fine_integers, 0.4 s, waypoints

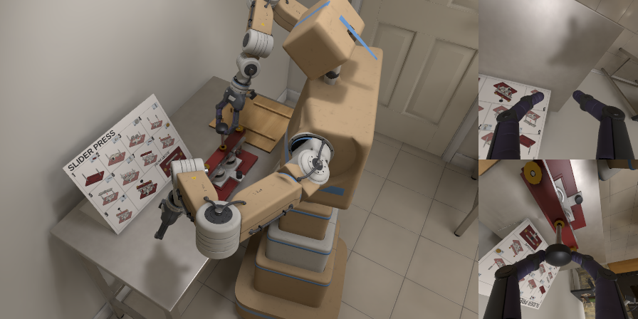R 335 16 246, 27 31 -91, -75 66 0, 37, tips 0 -27 146, 0 26 146. L 407 392 165, 42 6 -91, -14 99 0, 46, tips 0 32 146, 0 -31 147. Base. Camera 3 922 1200, 19 -62 -76, -96 -29 0
33484,1626,24574,-11331,24944,2453,3650,0,-2671,14560,0,2639,14639,40717,39156,16502,-1836,26982,418,4642,0,3189,14590,0,-3114,14672,0,0,0

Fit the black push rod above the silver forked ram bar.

33352,1616,23737,-11384,24843,2549,2155,0,-899,13972,0,66,13743,40719,39137,16506,-1830,26983,435,4668,0,3222,14580,0,-3151,14663,-3,1,-1
